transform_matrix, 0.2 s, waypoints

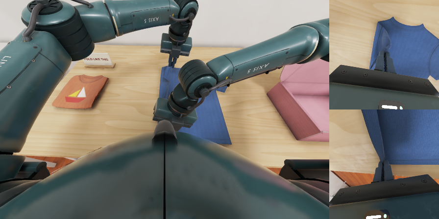R 255 4 820, -12 33 -94, -5 -94 -33, 4. L 557 -32 872, 22 11 -97, -4 -99 -12, 4. Base. Head 0 55. Camera 101 0 1163, 57 0 -82, 0 -100 0
right matrix: 0.992 -0.052 -0.116 0.255 -0.011 -0.944 0.329 0.004 -0.127 -0.325 -0.937 0.820; gripper: 0.004
left matrix: 0.974 -0.042 0.221 0.557 -0.068 -0.991 0.111 -0.032 0.214 -0.123 -0.969 0.872; gripper: 0.004
base: 0.000 0.000 0.000
head: 0.000 0.959

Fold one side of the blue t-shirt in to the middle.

right matrix: 0.992 -0.052 -0.116 0.255 -0.007 -0.934 0.357 0.000 -0.127 -0.353 -0.927 0.818; gripper: 0.000
left matrix: 0.972 -0.046 0.230 0.556 -0.075 -0.990 0.118 -0.046 0.223 -0.132 -0.966 0.864; gripper: 0.007
